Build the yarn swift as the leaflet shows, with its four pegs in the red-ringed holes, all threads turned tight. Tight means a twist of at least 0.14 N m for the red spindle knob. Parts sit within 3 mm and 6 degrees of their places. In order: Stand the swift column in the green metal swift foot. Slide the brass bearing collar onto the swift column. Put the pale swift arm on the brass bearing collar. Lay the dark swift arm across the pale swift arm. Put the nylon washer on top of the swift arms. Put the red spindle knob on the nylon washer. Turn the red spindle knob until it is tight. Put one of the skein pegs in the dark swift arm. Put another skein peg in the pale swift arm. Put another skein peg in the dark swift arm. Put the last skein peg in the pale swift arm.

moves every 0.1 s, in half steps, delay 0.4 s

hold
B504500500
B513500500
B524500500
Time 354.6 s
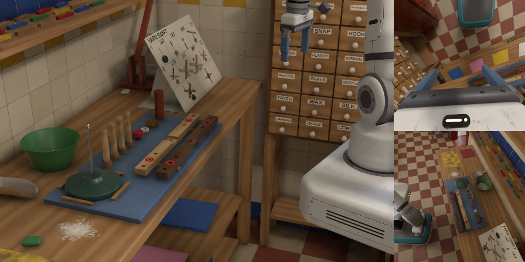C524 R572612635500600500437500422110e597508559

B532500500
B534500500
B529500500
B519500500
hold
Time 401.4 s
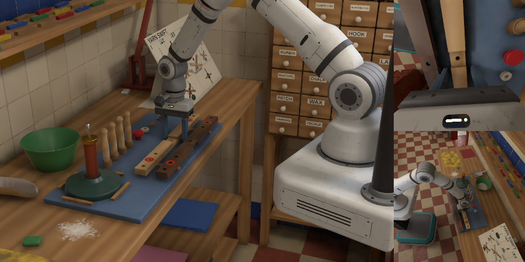C524 R482676630500600500407500537054e527546593

R501500499500500500460
R500500500500500500460
R500500500500500500460
R500500500500500500460
R500498500500500500466
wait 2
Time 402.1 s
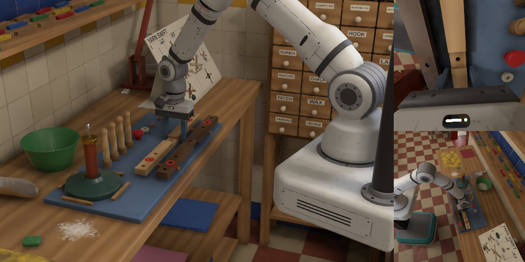C524 R482677630500600500407500537039e527546593

R500490500
R500472500
R501444499500504500500
R501414499500508500500
R499396499500510500500
R497390497500512500500
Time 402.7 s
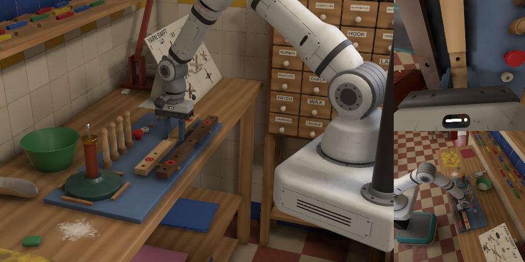C524 R482676630500600500407500537034e528545592

R491396492499512499500
R485404483499512499500
R477414475500510500500
R468424464499510501500
R460436455499510501500
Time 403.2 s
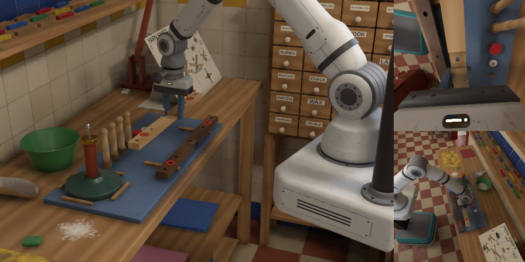C524 R481652629500600501411500545034e537532585

R452448446500510500500
R443462438500510500500
R436474428500510500500
R430482423500512500500
R425488419499512501500
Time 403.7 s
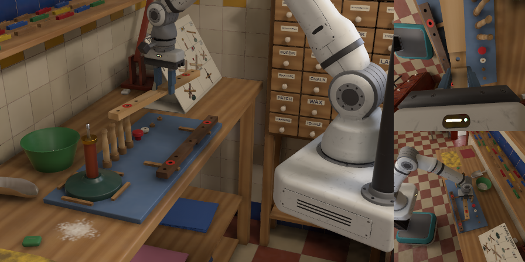C524 R473632621500600500415500553034e539525575

R424494417499512501500
R424494417499512501500
R424494415499512501500
R424494415499512501500
R428494419500512500500
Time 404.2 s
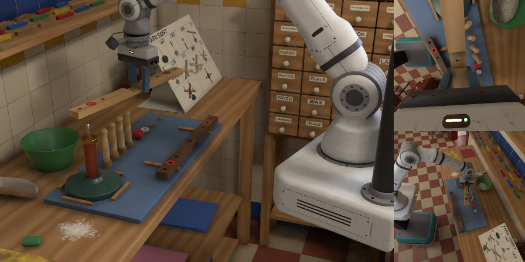C524 R455626601500600500422500562034e531529567

R436496428500510500500
R452504446499508501500
R472518468
R488520486499502501500
hold
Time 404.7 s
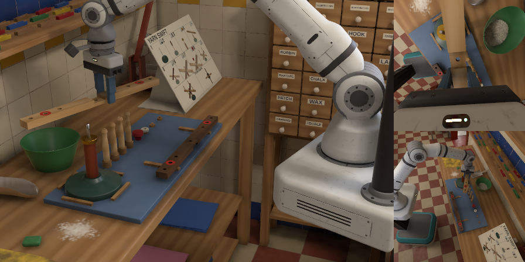C524 R435625579501600501429500571034e519537558

R500500500
hold
hold
R511500488
R522502477
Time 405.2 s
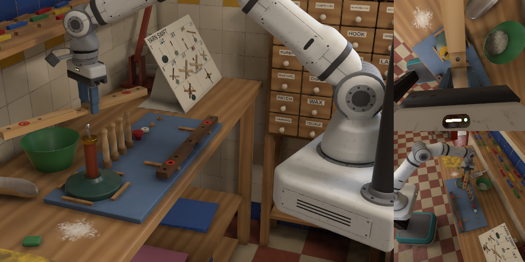C524 R430628573500600500432500573034e516540556

R526504469
R525508471
R518514481
R511520491
R504520496
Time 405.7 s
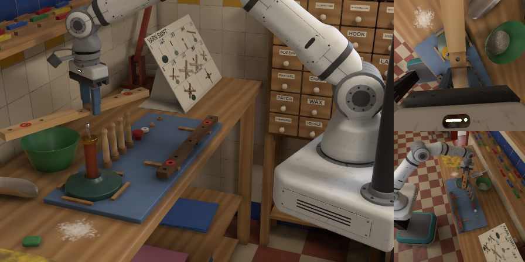C524 R433629570500600500432500573034e518537555

R501520499
R501518499
R500516500
R500510500
hold
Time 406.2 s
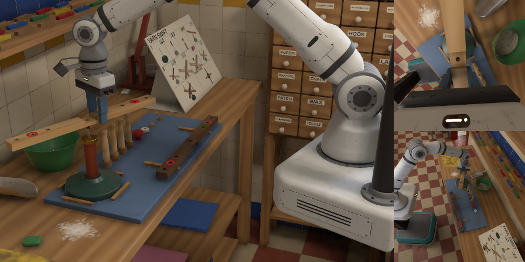C524 R436634567500600500432500573034e519537553

hold
hold
hold
R501512499
R503524497
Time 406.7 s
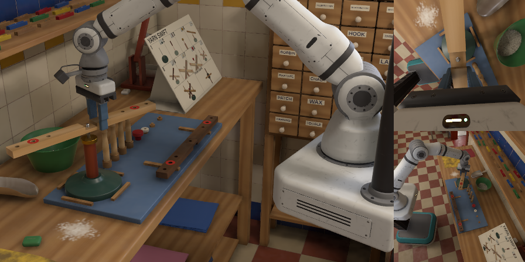C524 R436637567500600500431500573034e518537554

R503528497
R501522499
R501512499
hold
hold
R501502499500500500515
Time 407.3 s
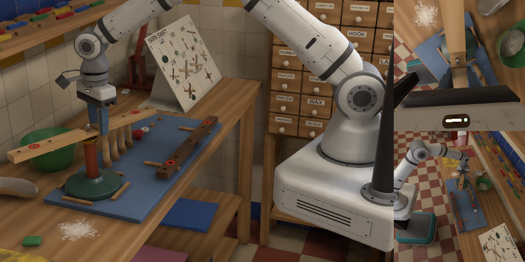C524 R436641567500600500432500573034e516539554

hold
hold
hold
hold
hold
R500488500
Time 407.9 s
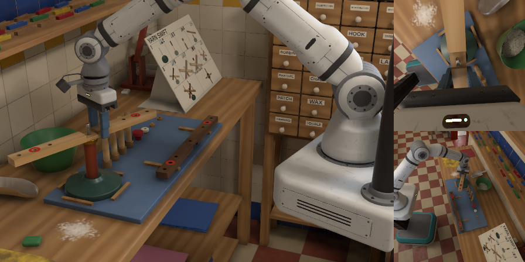C524 R436643566500600500432500573045e516539554

R500472500500498500500
R504450504500496500500
R512434511500494500500
R526434525500492500500
R542452540500490500500
R557474556500490500500
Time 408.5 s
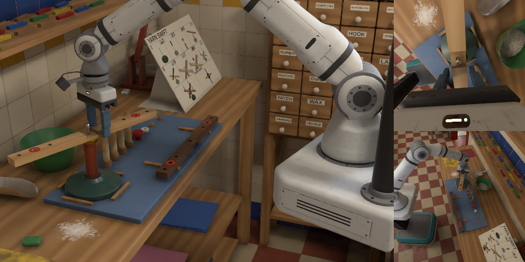C524 R436639566500600500431500572049e518537553

R570496569500490500500
R579508574500488500500
R582512577500488500500
R580512578501488499500
R580512578501486499500
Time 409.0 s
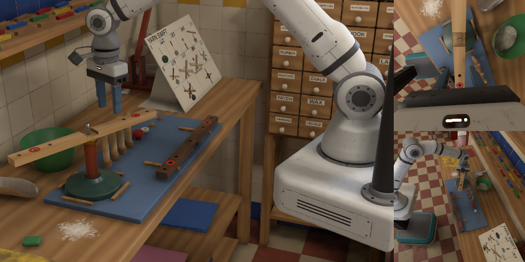C524 R446627576500600500425500567049e529527558

R580514578501486499500
R582512577500488500500
R579516577500488500500
R577522575501488499500
R571532570500488497500
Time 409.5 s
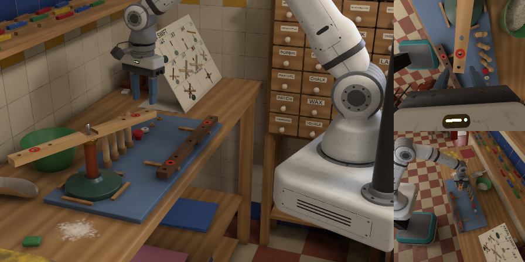C524 R468630597500600500418500557049e540521566

R564542560501488499500
R554554551501490499500
R542566540501490499500
R529576530500490500500
R520586519500490500500
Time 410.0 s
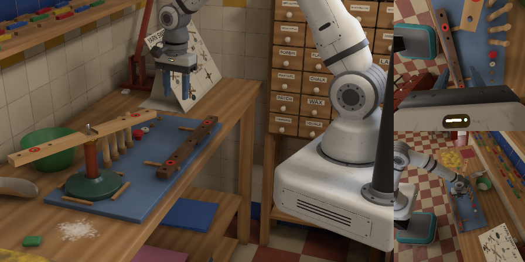C524 R488637616500600499412500548049e547521575

R512580511500492500500
R504560504500494500500
R501536501
R501514499
hold
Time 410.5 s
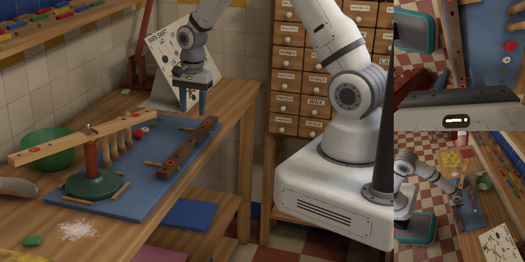C524 R497656624500600499408500539049e542529585

hold
hold
R500516500
R499536501
R499552501500498500500
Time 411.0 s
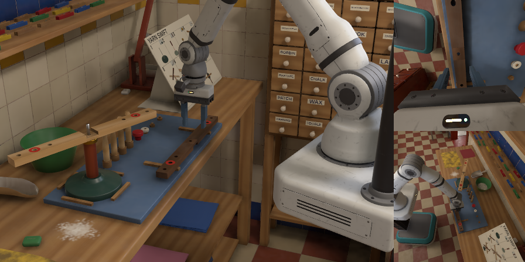C524 R497663625500600499407500538049e540531587

R499558501
R500548500
R500532500
R500516500
hold
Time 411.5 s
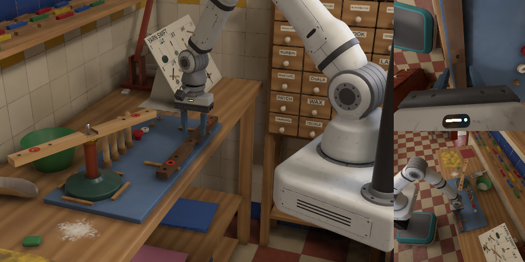C524 R497672625500600499407500537049e535537591

hold
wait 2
R500498500500500500460
R500498500500500500460
R500500500500500500460
hold
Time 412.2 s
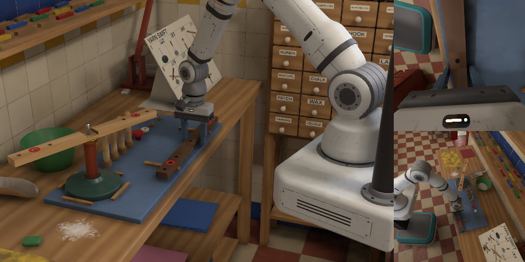C524 R497677625500600499407500537049e533540593

hold
hold
R500498500500500500460
R500498500500500500465
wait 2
R500496500
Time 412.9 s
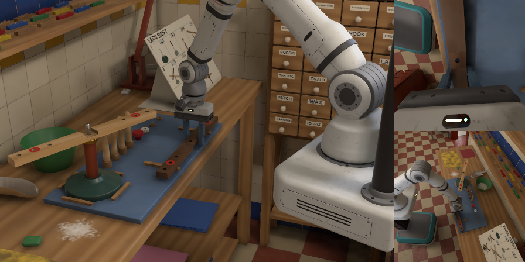C524 R497677625500600499407500537034e533540593

R500480500500498500500
R501460499500494500500
R500430497500486500500
R497406497500478500500
R488394492500474500500
R480396484500472500500
R469406474500470500500
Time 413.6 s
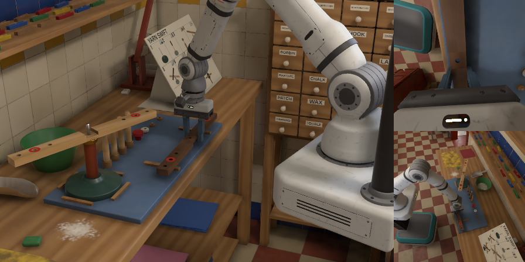C524 R497671625500600500406500534034e537535589

R458416466500472500500
R448428459499472499500
R438440452499472499500
R430452446500472500500
R423460439500472500500
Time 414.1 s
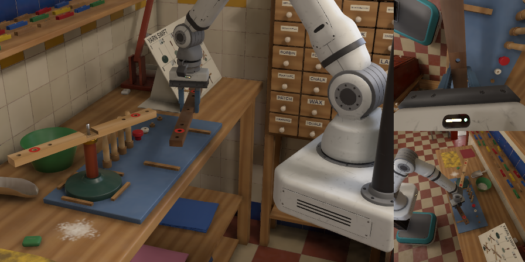C524 R491646621500600500400500509034e545523578

R417468433499470501500
R414474430499468501500
R414476430500468500500
R413474429500468500500
R412474431499468501500
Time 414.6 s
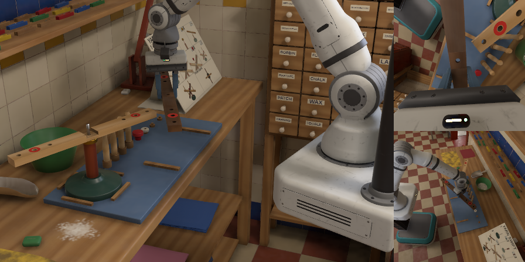C524 R473632607501600500402501483034e540522569

R413474432499470501500
R414476430499470501500
R416478432500470500500
R428494443500472500500
R445514456500476500500
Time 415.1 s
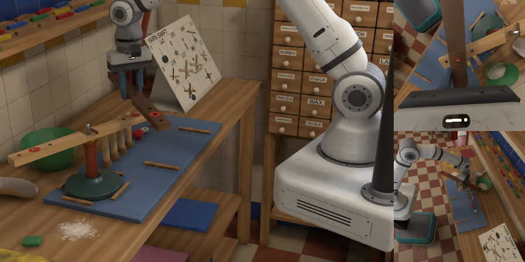C524 R450625588500600500411500454034e529529561

R469530474499484501500
R487534488499490501500
R497522497
R500508500
hold
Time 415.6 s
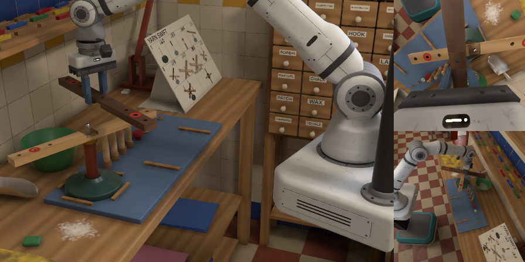C524 R432624574501600500425501434034e518538556

hold
hold
hold
R488500489
R475504477
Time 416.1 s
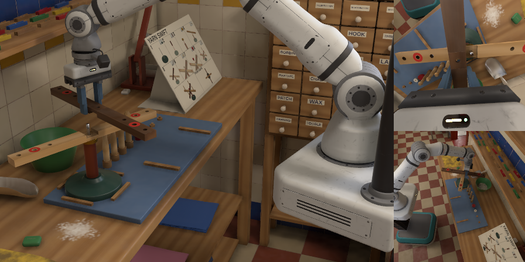C524 R431628573500600500427500432034e517539556

R469510468
R474514473499498499500
R484520485
R493528493500500500500
R499528499
R501524499
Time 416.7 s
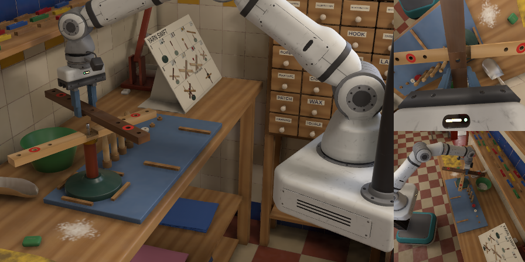C524 R426630568501600500427500432034e512544554

R501520501
R500518500
R500510500
hold
hold
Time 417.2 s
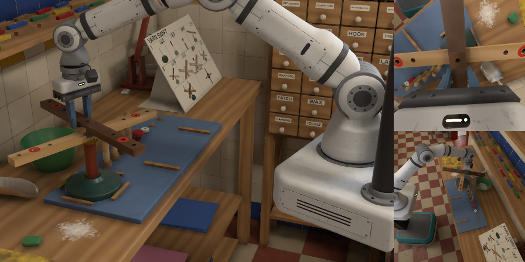C524 R424637567501600500427500432034e510547554

R501498499
R500494497
hold
hold
R500500500
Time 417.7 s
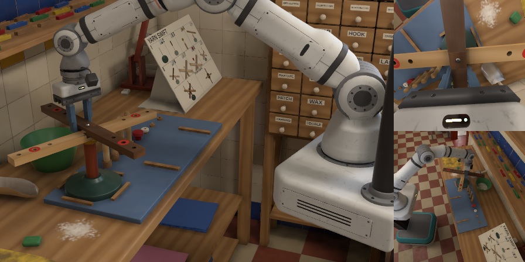C524 R424638567501600499427501432034e509548554

R500504500
R501504501
R501502501
hold
hold
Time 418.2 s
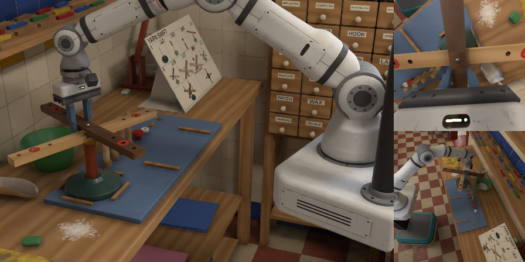C524 R424638567501600500427500432034e510548554

R501500499
R503502497
R503504497
R503506497
R503508497
R503508497
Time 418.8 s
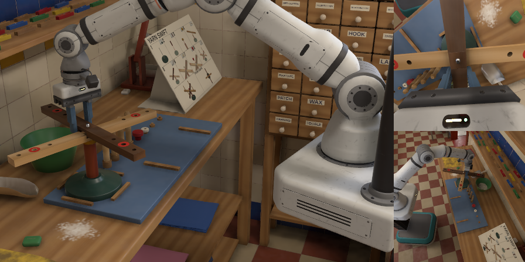C524 R424639567501600500427500432034e510548554

hold
hold
hold
R504506498
R504510498
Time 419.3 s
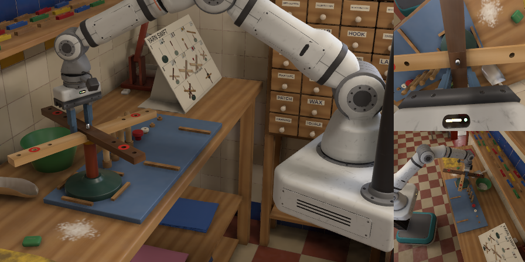C524 R424641567500600500427500432034e509548554

R504510498
R503504497
hold
hold
R503500497499500499514
hold
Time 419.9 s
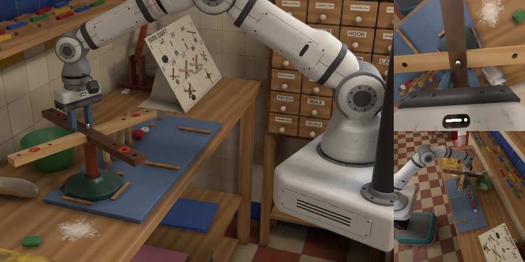C524 R424642567501600500427500432034e509549554

R503500497500500500500
hold
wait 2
R500490500
R500472500
R500444500
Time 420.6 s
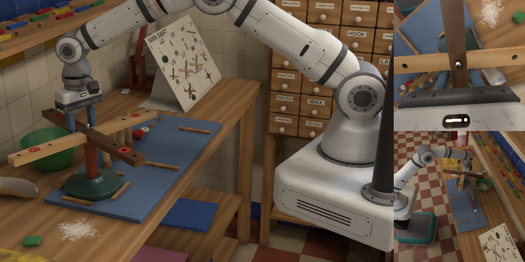C524 R425643567501600500427500432048e509549554

R500416500
R500398500500502500500
R500390500500506500500
R501388501500512500500
R503386506500518500500
R509394520500524500500
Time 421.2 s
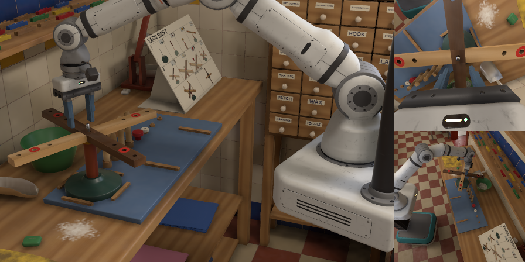C524 R424629567501600500427500432048e513543553

R517408543499526499500
R528434570499526499500
R537462592500526500500
R543484603500526500500
R543492606501526499500
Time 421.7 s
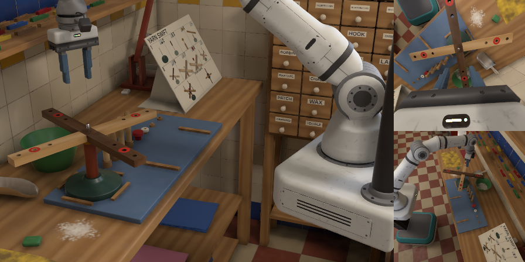C524 R426600569500600500417500444048e517538555

R543496606501526499500
R543496603500526500500
R544494605500528500500
R543494606500528500500
R541496605503526500500
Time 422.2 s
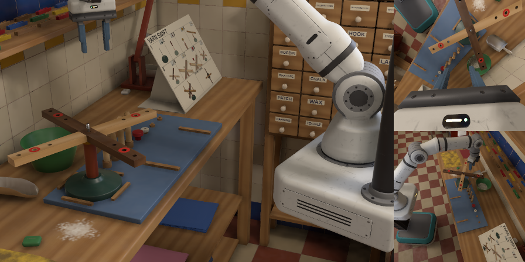C524 R436593594501600499406500465048e524534566

R541496605503526500500
R544500605500526500500
R544506605500526500500
R537528592500526500500
R528558570501526499500
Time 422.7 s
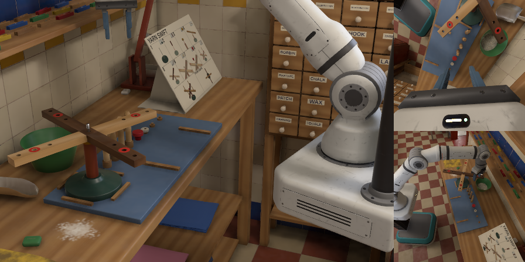C524 R447591622500600500401500489048e528535578

R518586545501526499500
R508602521501526501500
R503610506501526501500
R501612499500526500500
R500614500500522500500
